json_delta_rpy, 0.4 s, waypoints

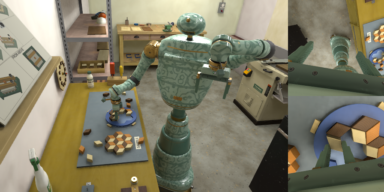R 313 -390 64, 0 0 -100, -86 -51 0, 29. L 481 200 502, 0 0 -100, 0 -100 0, 110. Base. Camera 1299 205 935, -80 -31 -52, -39 92 4

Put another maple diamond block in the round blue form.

{"right": {"position": {"x": 3.4, "y": -2.9, "z": -8.0}, "rotation": {"roll": -0.1, "pitch": -0.1, "yaw": -0.2}, "grip": 0.20}, "left": {"position": {"x": -0.5, "y": -0.6, "z": 0.1}, "rotation": {"roll": 0.0, "pitch": -0.1, "yaw": 0.0}}, "base": {"forward": -0.2, "left": 0.1, "turn_left": 0.0}}
